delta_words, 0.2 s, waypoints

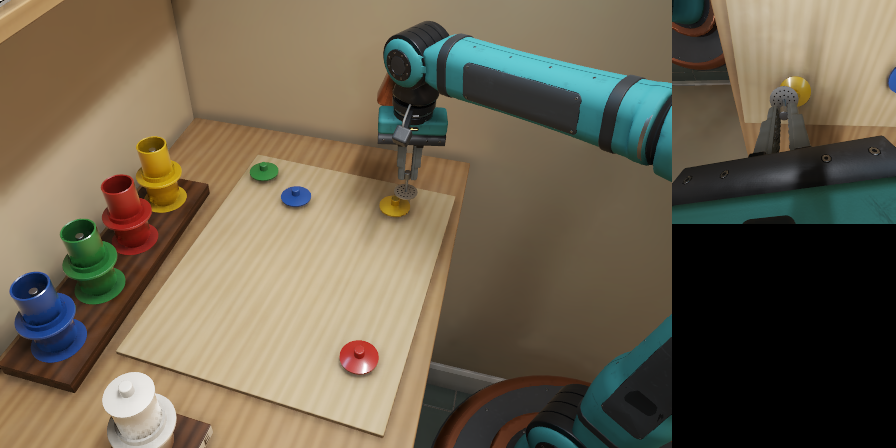R 125 660 830, 1 100 0, -100 1 7, 11. Camera 768, 0 69 73, 100 0 0

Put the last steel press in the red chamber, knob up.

R left 67 up 19 near 11 tipaway 0 close 3
